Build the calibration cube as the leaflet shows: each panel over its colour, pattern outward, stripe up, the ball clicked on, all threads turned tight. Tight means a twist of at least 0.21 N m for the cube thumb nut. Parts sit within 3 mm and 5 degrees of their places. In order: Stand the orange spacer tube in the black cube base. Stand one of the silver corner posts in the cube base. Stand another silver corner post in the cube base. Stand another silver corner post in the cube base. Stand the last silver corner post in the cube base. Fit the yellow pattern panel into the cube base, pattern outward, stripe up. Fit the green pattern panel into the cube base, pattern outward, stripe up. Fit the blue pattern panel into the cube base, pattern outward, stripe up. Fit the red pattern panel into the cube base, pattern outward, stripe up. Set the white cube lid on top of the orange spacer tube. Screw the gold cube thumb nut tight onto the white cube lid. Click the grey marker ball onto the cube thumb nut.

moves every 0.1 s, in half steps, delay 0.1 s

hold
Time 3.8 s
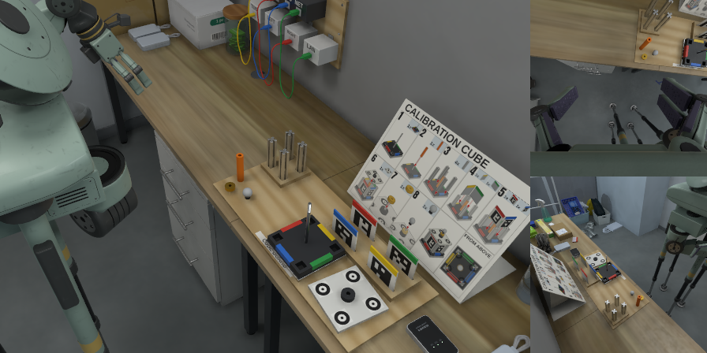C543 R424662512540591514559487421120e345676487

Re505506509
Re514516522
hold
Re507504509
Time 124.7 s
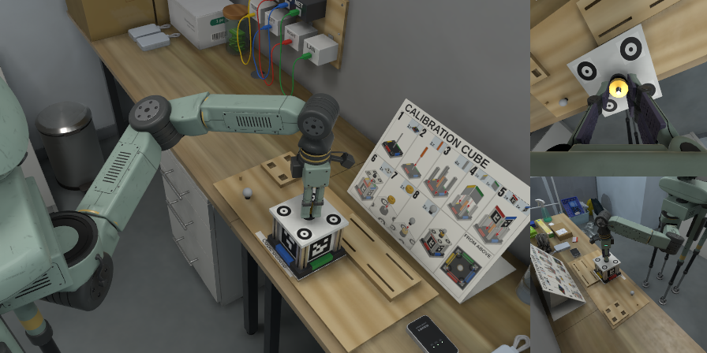C543 R529702445500600500507500400027e445662469

R500500498500540500500
R502502498500564500500
R502502498500590500500e498492498
R502502498500604500500
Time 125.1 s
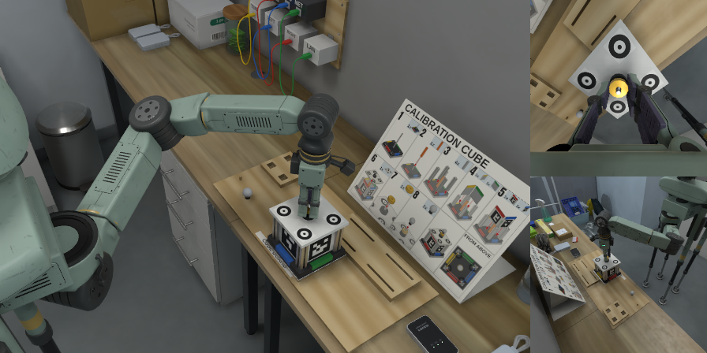C543 R529702445500600500472500404027e446664469

R500502498500606500500
R500502498500606500500e502498498
R500502498500600500500e500488496
R500502496500574500500
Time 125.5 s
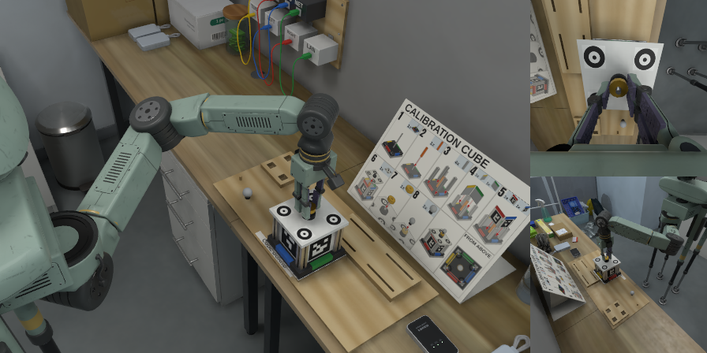C543 R529702446500600500412500453027e445663469

R500502496500550500500
R500500496500540500500
R500500496500536500500
R500500496500534500500
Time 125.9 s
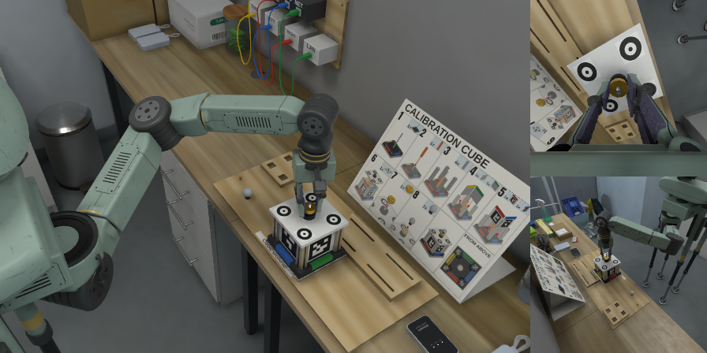C543 R529702446500600500400500495027e445664469

R500500496500540500500e494486497
R500500496500564500500e497482496
R500502498500590500500
R500502496500602500500e502502500
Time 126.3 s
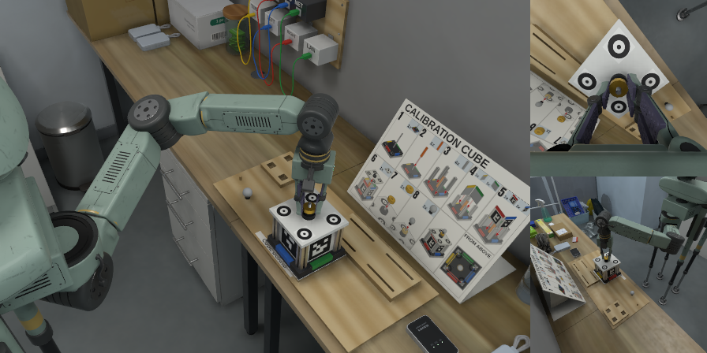C543 R530702446500600500405500531027e445662469

R500502496500606500500e498492498
R500502496500606500500
R498502498500604502500
R498502498500588502500
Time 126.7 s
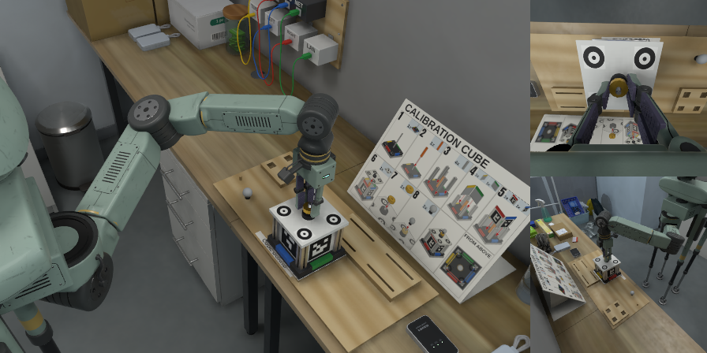C543 R530702445501600500454500589027e445663469

R498500498500570500500
R498500498500538500500
hold
hold
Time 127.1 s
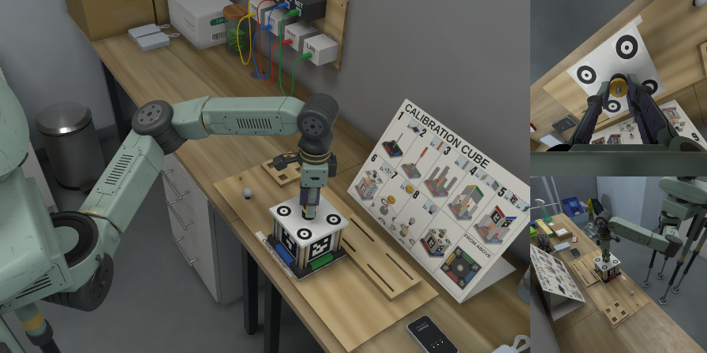C543 R530702445501600500503500600027e446666470

R500500500500500500500
hold
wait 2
R500500500500472500511
R498500498500444500500
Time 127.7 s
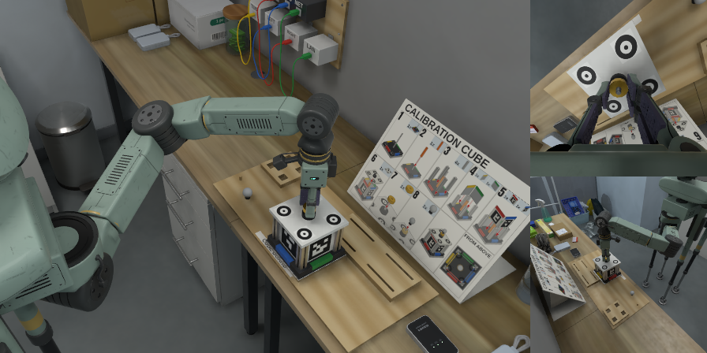C543 R530702445501600500504500600027e446666470

R498500498500420500500
R500500500500402500500
R500500500500398500500
R500500500500396500500
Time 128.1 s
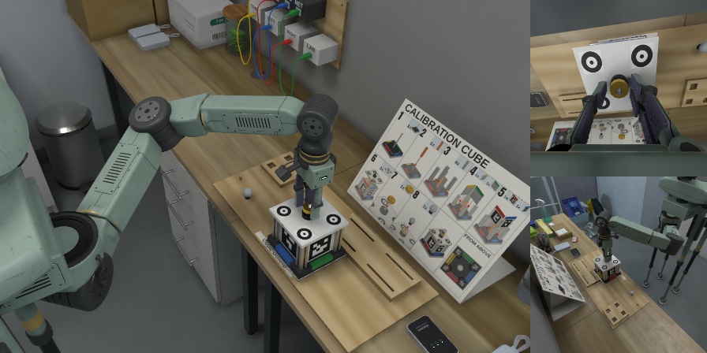C543 R529702445501600500449500586038e445663469

R500500500500396500500
R500500500500396500500
R500500502500396500500
R500500502500392500500
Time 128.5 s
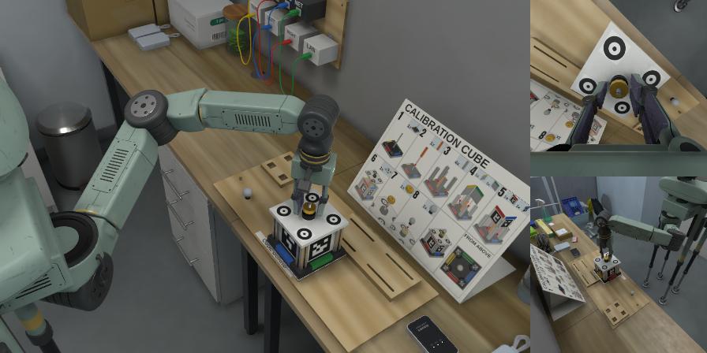C543 R529702445500600501403500525038e444658468

R500500500500392500500e495482493
R500500500500398498500e498494498
R500500500500398498500e498496500
R500500500500394500500e502504502
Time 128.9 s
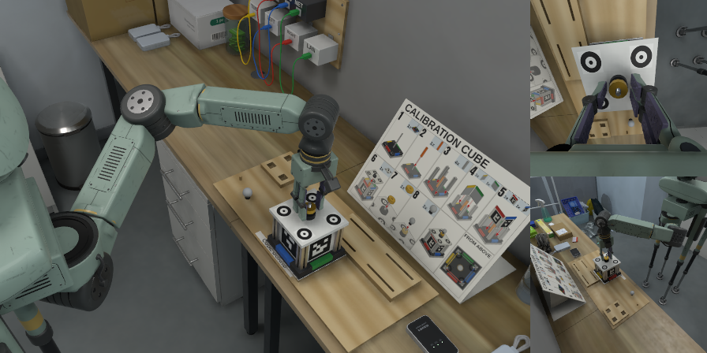C543 R530702445500600501414500448038e443654466

R500500500500394500500
R500500500500394500500e500500500
R500498500500396500500e500506502
R500500500500394498500e500500500
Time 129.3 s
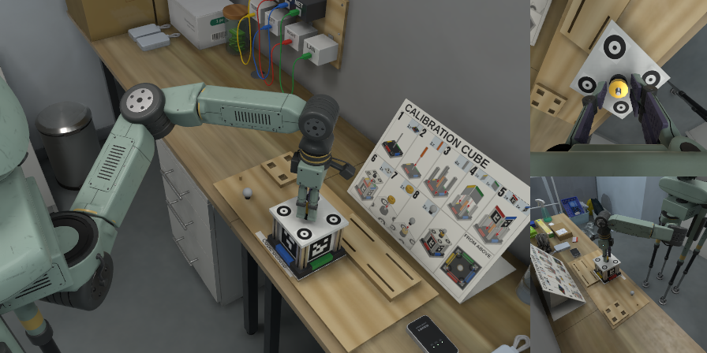C543 R529702445500600501477501403038e443653466

R500500500500394500500e498504502
R500500500500394500500
R500502500500396500500e500496498
R500500500500394500500e500502502
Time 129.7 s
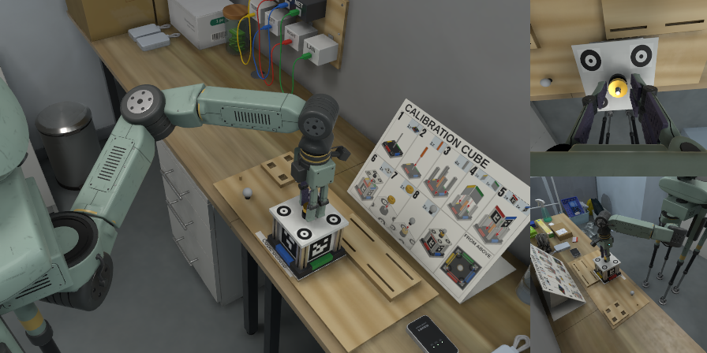C543 R530702445500600500554500416038e443653466

R500500500500394500500e500502500
R500500500500396500500e502506502
R500500500500396500500
R500500500500394500500e502504502
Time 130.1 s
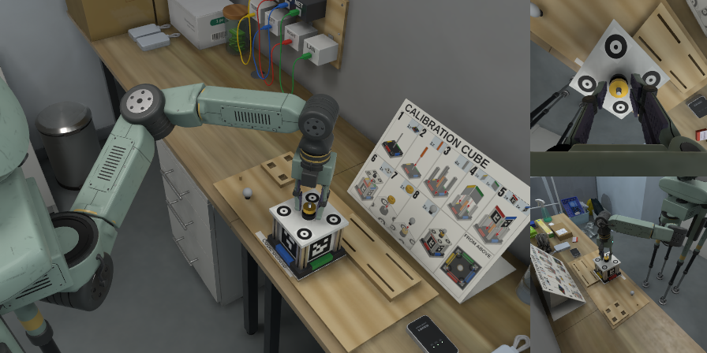C543 R529702445500600500598500479038e443654466

R500498500500396500500e500504502
R500500500500400500500
R500500500502412500500
R500500498500432500500
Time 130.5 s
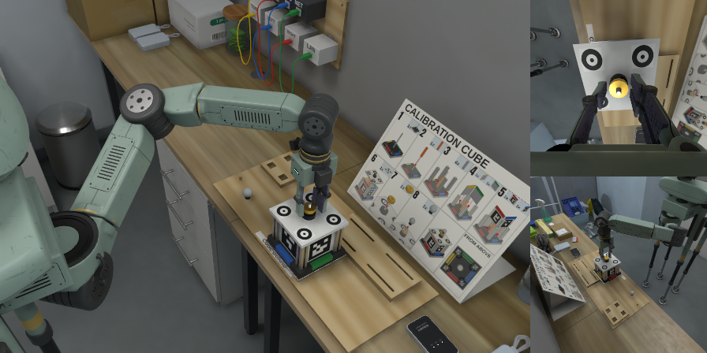C543 R529702445500600500584500555038e442653466

R500500500500462500500
hold
hold
hold
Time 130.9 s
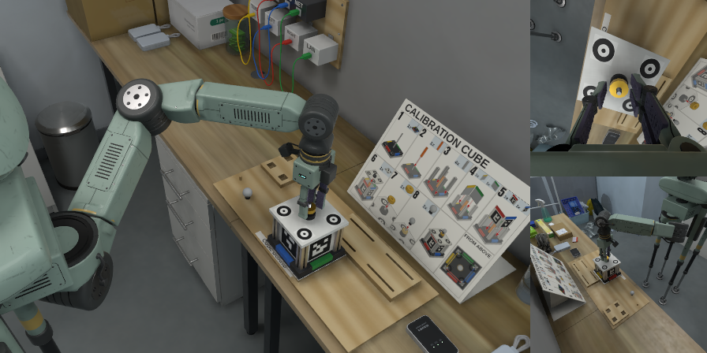C543 R529702445500600500561500579038e442649464

R500500500500526500479
R500500500500556500500
R500500500500582500500e506532513
R500500500500598500500
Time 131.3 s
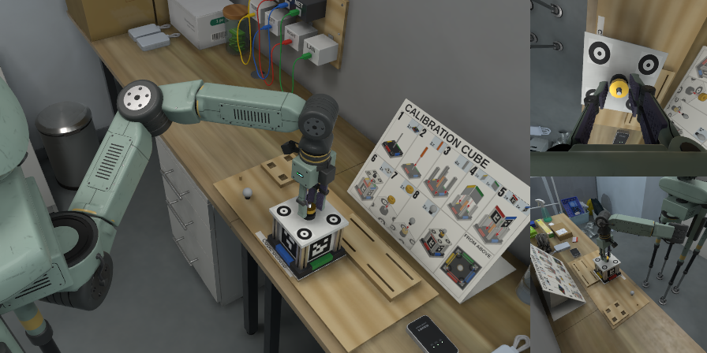C543 R529702445500600500576500565031e442651465

R500502500500604500500
R500502500500606500500
R500500500500606500500
R500500500500604502500
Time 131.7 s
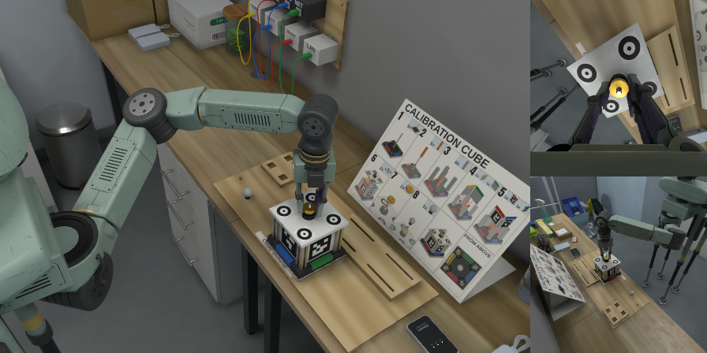C543 R529702445500600501600500495027e444658468

R502500500500606502500
R502500498500606502500
R502500498500604500500e502504500
R500500498500606500500
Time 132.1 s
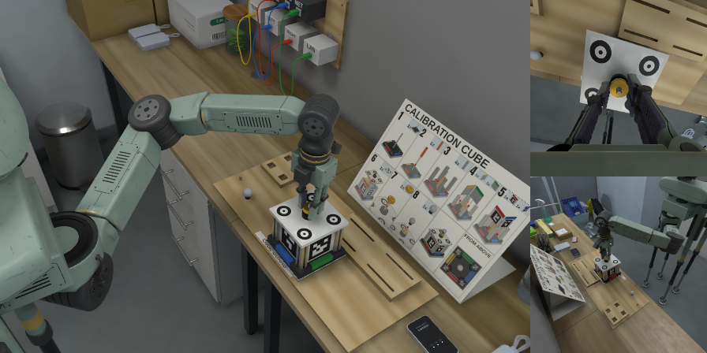C543 R529702445500600501566501425027e445663469

R500500498500604500500
R500500498500600502500e498490498
R500500498500576502500
R500500498500550500500
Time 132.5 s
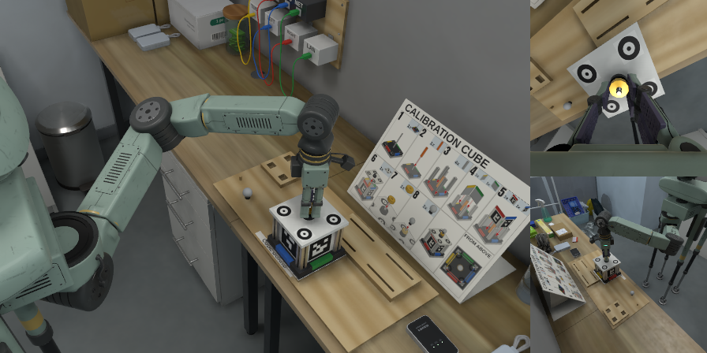C543 R529702446500600501494501400027e445663469

R500500498500538500500
R500500498500534500500
R500500498500534500500
R500500496500540500500
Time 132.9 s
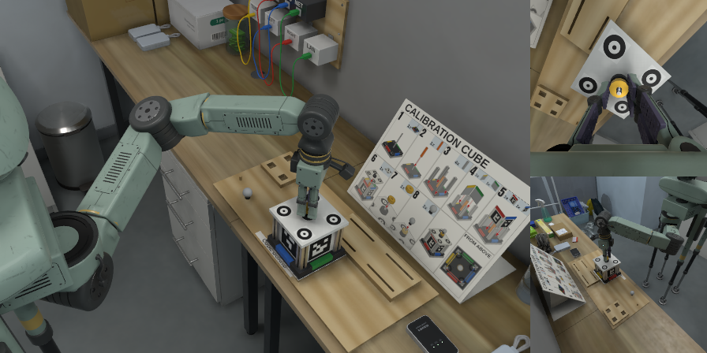C543 R529702446500600501462501407027e445663469

R500500496500564500500e496490498
R500500498500586502500e497484496
R500500498500572502500
R500500498500548500500
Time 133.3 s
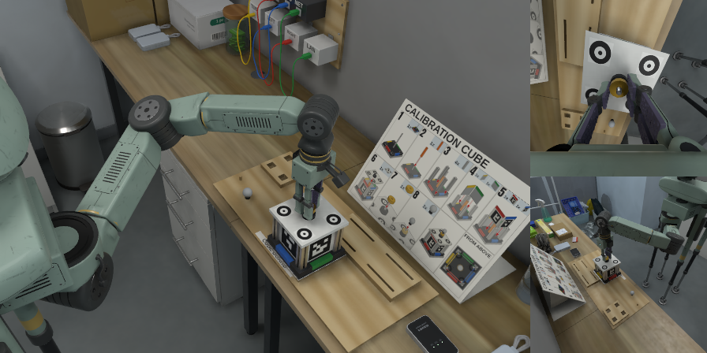C543 R530702446500600501424501435027e445663469

R498500498500538500500
R498500498500536500500
R498500498500534500500
R498500498500540502500e496488498
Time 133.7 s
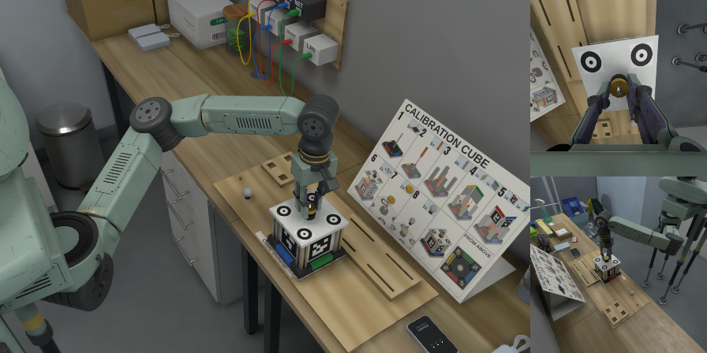C543 R530702446500600501407501462027e446664469

R498500498500564502500e492484497
R498500498500590502500
R498500498500602502500e502510502
R498500498500604502500e496494500
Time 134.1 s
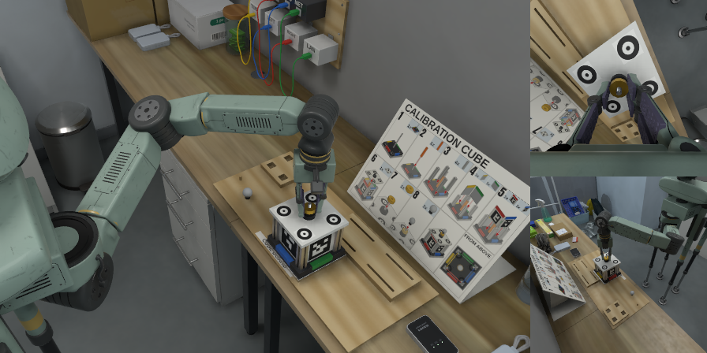C543 R530702445500600501400500510027e445663469

R498500498500606502500
R498500498500606502500e502504500
R498500498500604502500e496490498
R498500500500602502500
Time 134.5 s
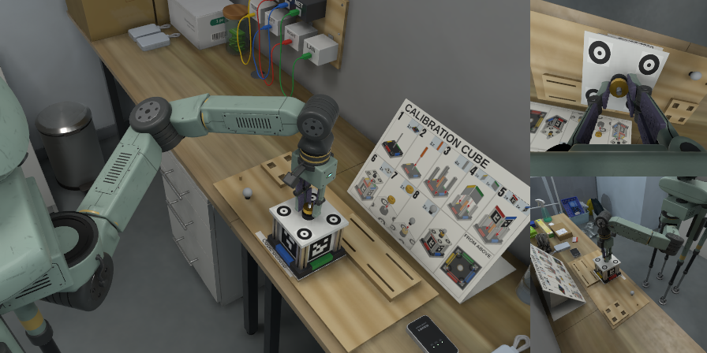C543 R530702445501600501437500578027e445664469

R498500500500588502500
R498500500500568502500
R498500500500540500500
hold
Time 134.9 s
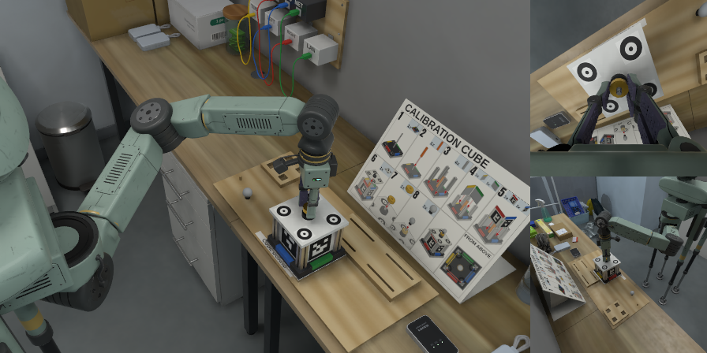C543 R530702445500600500497500600027e446665469

hold
hold
R500500500500472500511
R500500500500444500500
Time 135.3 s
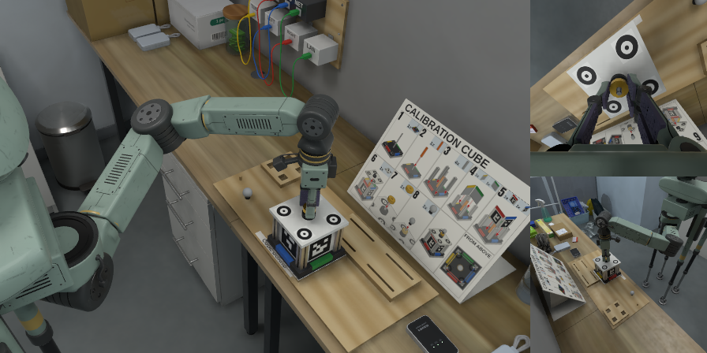C543 R530702445501600500503500600027e446666470

R498500500500420500500
R500500500500402500500e489472495
R500500500500394500500
R500498500500396500500
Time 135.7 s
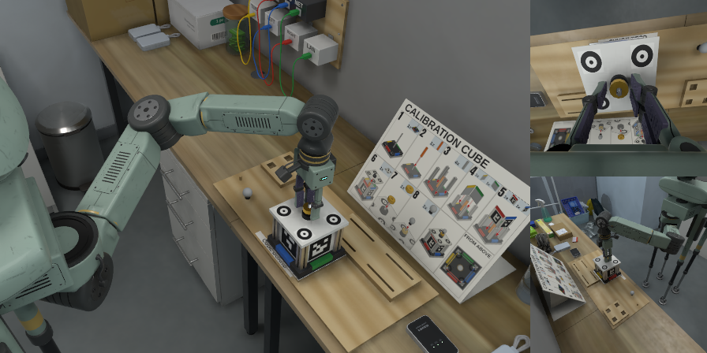C543 R529702445500600500448500586038e445661469

R500500500500394500500
R500500500500396498500
R500500500500396500500
R500498500500396500500e498494498
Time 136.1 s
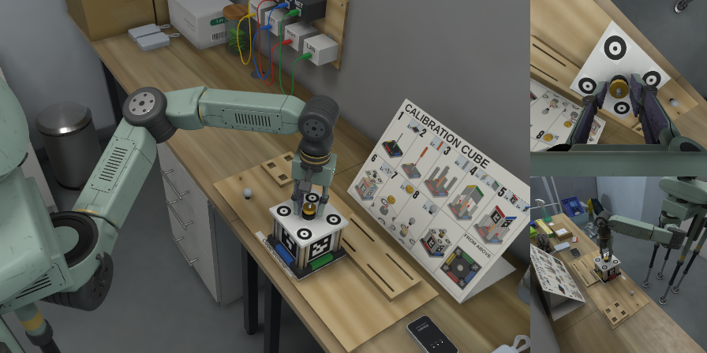C543 R529702445500600501403500523038e443656467

R500500500500394498500
R500502502500394498500e498502502
R500500500500392500500e500504502
R500500498498396500500
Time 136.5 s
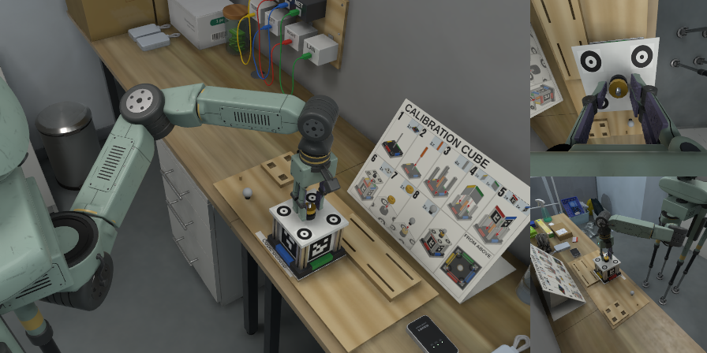C543 R529702445500600501415501447038e443654466

R500500500500398500500e500500500
R500498502500396500500
R502500500500394500500e502504500
R500500500500394498500e502506502
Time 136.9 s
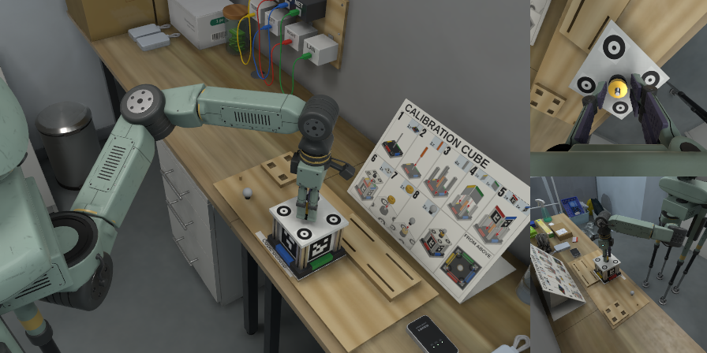C543 R529702445500600500478500402038e443653466

R500500500500394498500e500502502
R500500502500394500500e502504502
R500500500500392500500
R500500498500394500500e500498498
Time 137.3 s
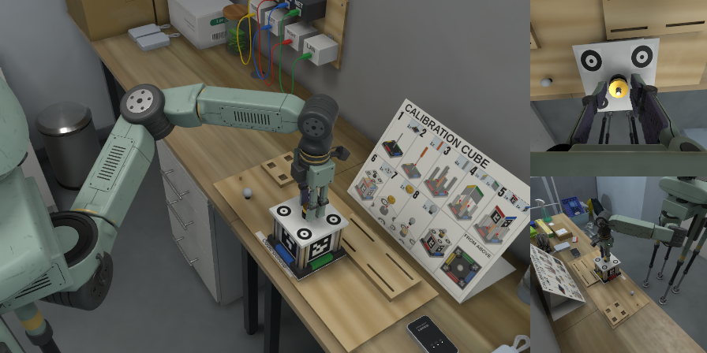C543 R529702445500600500554500416038e443654467

R500498500500396500500e502504500
R500500500500394500500e500502500
R500500500500394500500e502504502
R500500500500394500500
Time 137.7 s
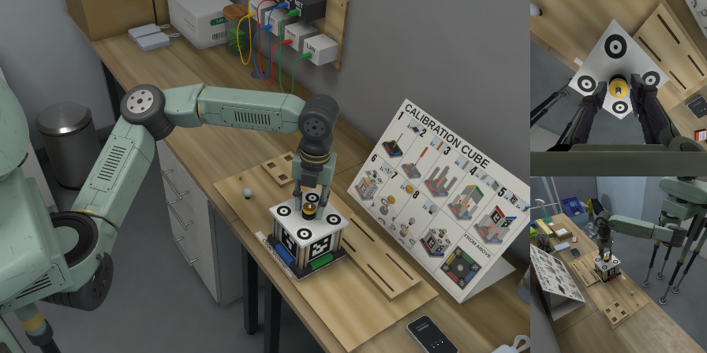C543 R530702445500600500598500480038e443654466

R500502500500394500500e500496498
R500500500500400500500e500506502
R500500500500412500500
R500500500500430500500
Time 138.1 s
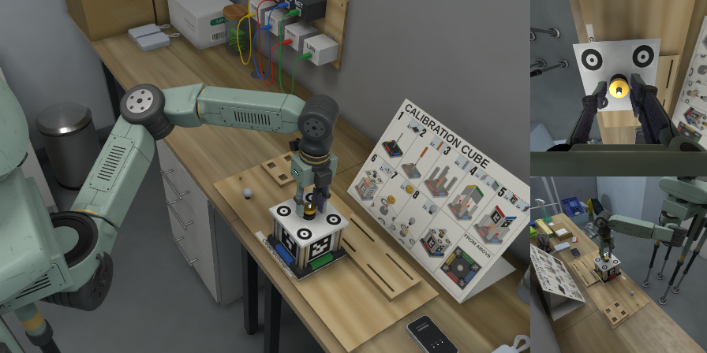C543 R529702445500600500584500555038e443654466

R500500500500462500500
R500500500500488500500
hold
hold
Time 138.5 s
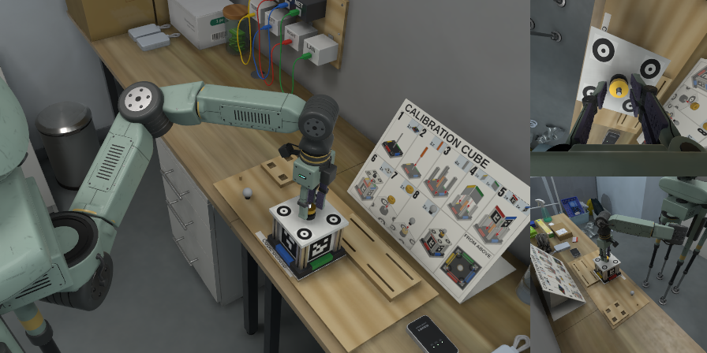C543 R530702445500600500561500579038e442652465

R500500500500526500479
R500500500500556500500
R500500500500582500500
R500500500500598500500e509534511
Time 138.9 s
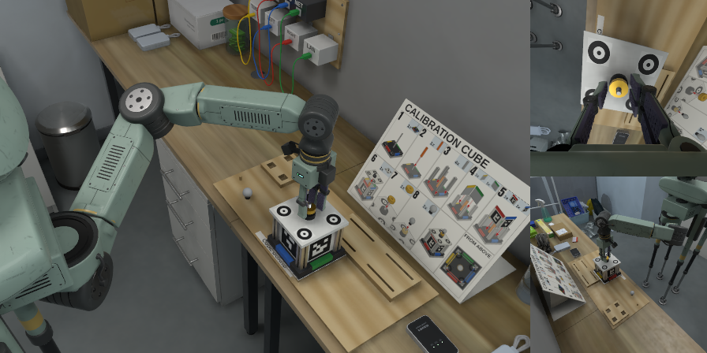C543 R530702445500600500576500565034e443653466

R500500500500604500500
R500500500500606500500
R500500500500606500500
R502500500500604500500
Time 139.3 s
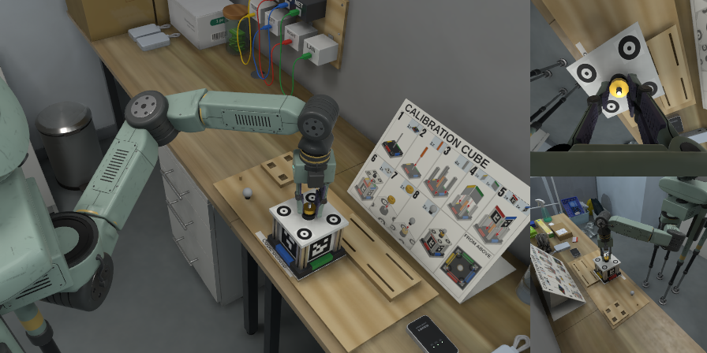C543 R529702445500600500600500494027e444660468

R502500500500604500500
R502500500500604500500e502502500
R502500498500606500500
R502500498500604500500
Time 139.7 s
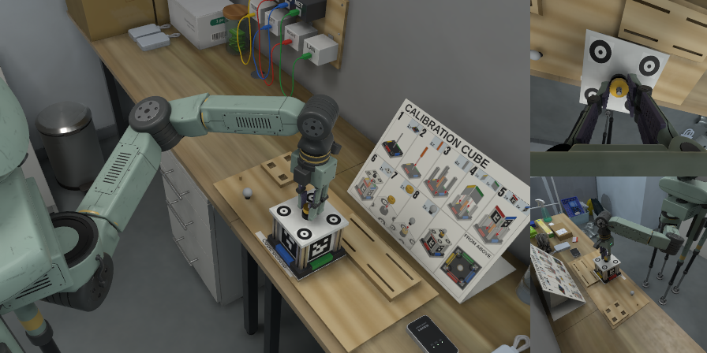C543 R529702445500600500566500425027e445663469

R502500498500604500500e498492498
R502500498500602500500
R502500498500578500500
R500500498500550500500
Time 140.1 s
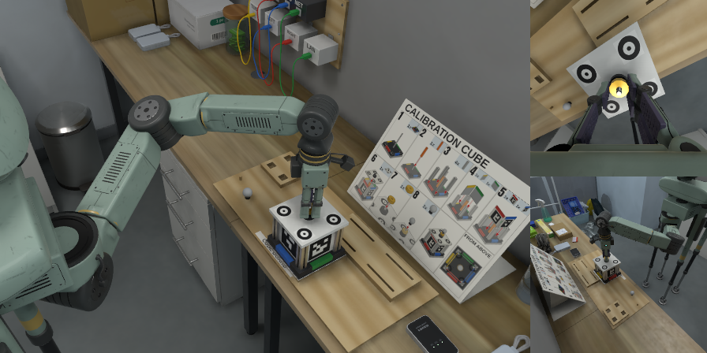C543 R529702446500600500494500400027e445663469

R500500496500538500500
R500500496500536500500e504498499
R500500496500534500500e499484496
R500500496500538500500e495478495
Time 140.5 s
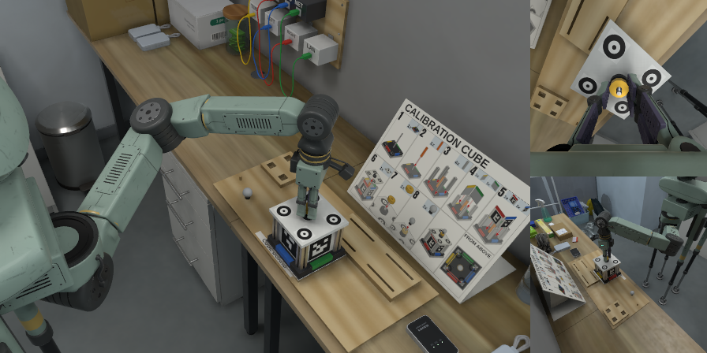C543 R529702446500600500461500408027e446664469

R500500496500564500500
R500500496500592500500
R500500496500604500500e502502500
R500500496500604500500e498490498
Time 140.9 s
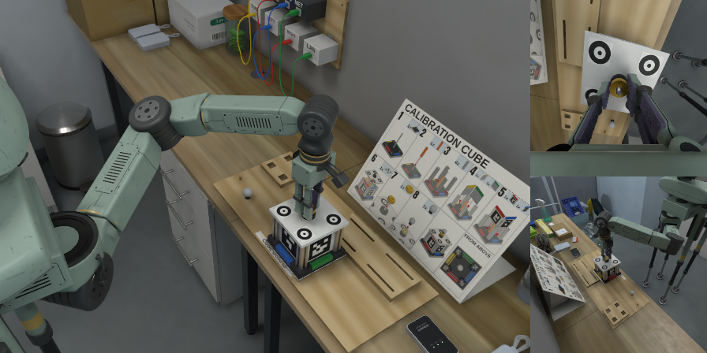C543 R529702446500600501423501436027e445664469

R500500496500606500500
R499500496500608500500e500500500
R499500496500608502500e498492498
R498500498500606502500
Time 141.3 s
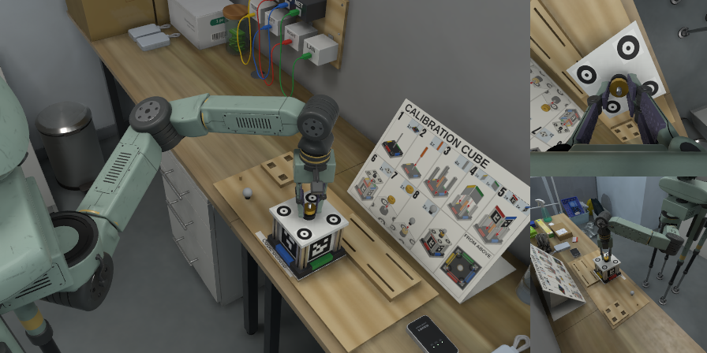C543 R530702446501600501400501510027e445663469

R498500498500606502500e506510501
R498500498500606502500e498494498
R498500498500606502500
R498500498500604502500
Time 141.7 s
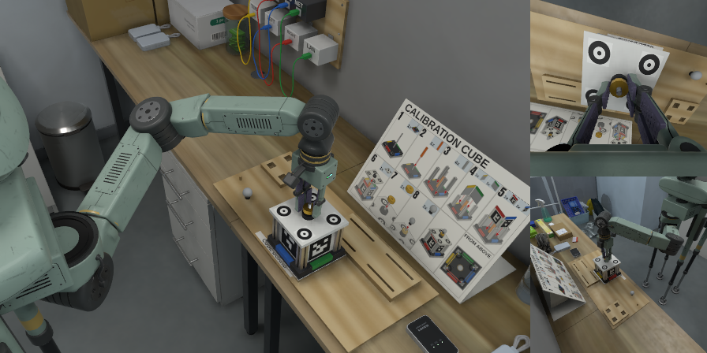C543 R530702445500600501437500578027e445663469

R498500500500588500500
R498500500500566500500
R498500500500538502500
hold
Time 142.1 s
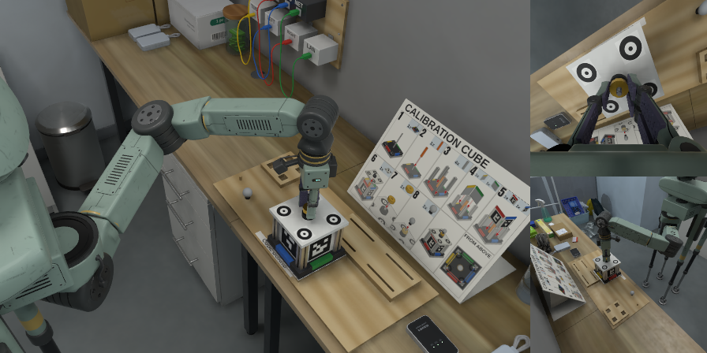C543 R530702445501600501498500600027e446667470

hold
hold
R498500500500472500511
R498500500500444500500
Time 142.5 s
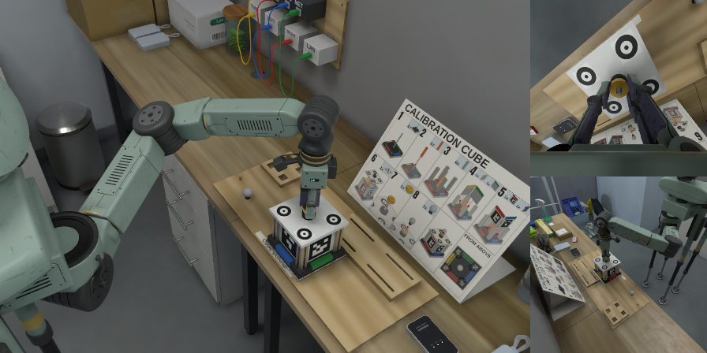C543 R530702445500600500504500600027e447667470

R500500500500418500500
R500500500500402500500e491472495
R500500500500396500500
R500498500500396500500
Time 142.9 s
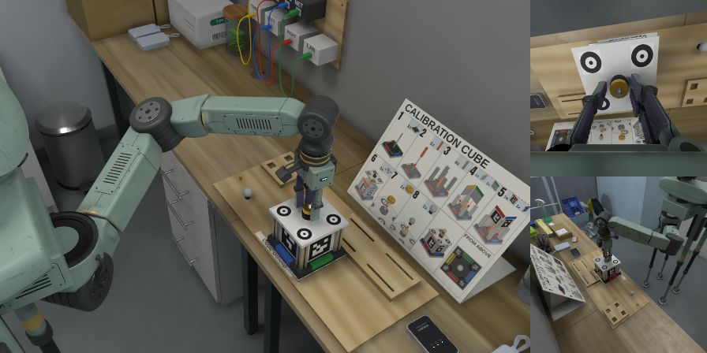C543 R530703445500600501449499586038e445663469

R500500500498396498500
R500500500498394498500
R500498502500394500500
R500500500500396500500
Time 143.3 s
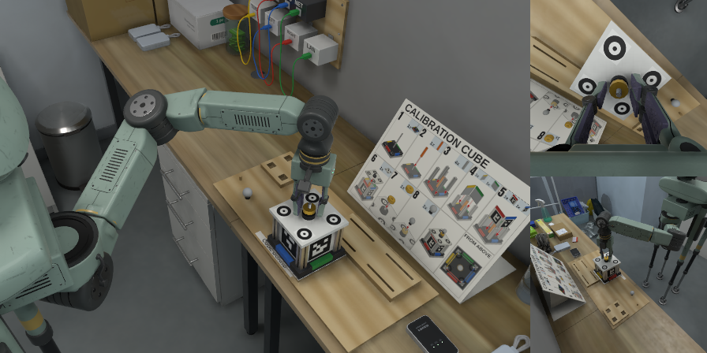C543 R530702445501600500403500524038e443658468

R500500500500396500500e496492498
R500500500500394500500
R500500500500396500500e498494498
R500500500500396498500e500504502
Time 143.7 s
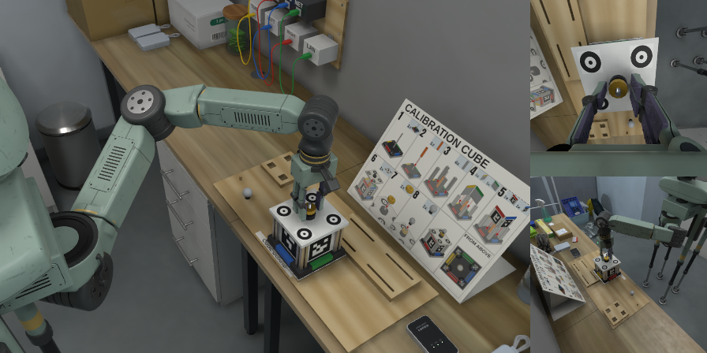C543 R530702445500600500415500448038e443654466

R500500500500396498500
R500500500500394500500e502506502
R500498500500394500500
R502502500500396500500e500496498
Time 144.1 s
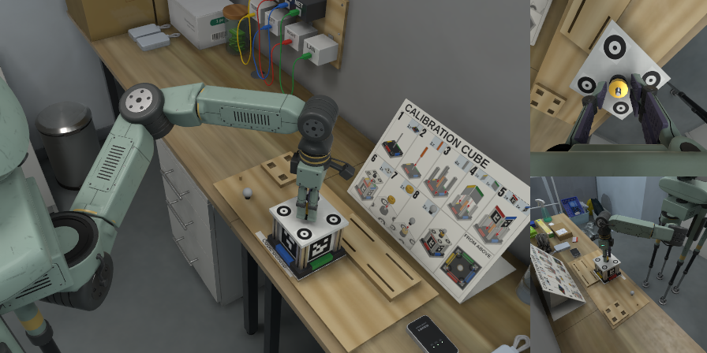C543 R529702445500600501478501403038e443654466

R500500500500394500500e504504500
R500500500500396500500
R500500500500396500500e500504502
R500498500500394498500e500504502
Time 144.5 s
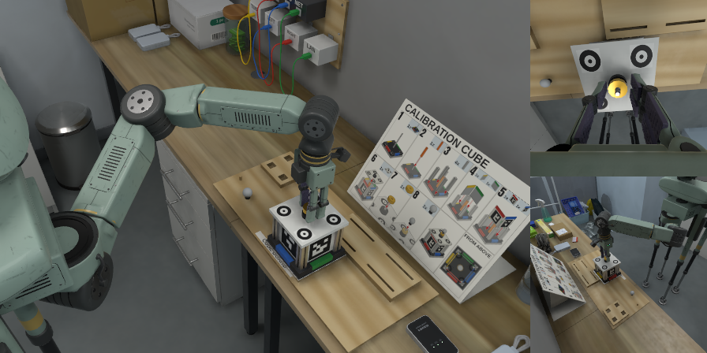C543 R530703445500600500554500416038e443653466

R500500500500396500500e500506502
R500500500500394500500e502506502
R500500500500394500500
R500500500500394500500e500498500
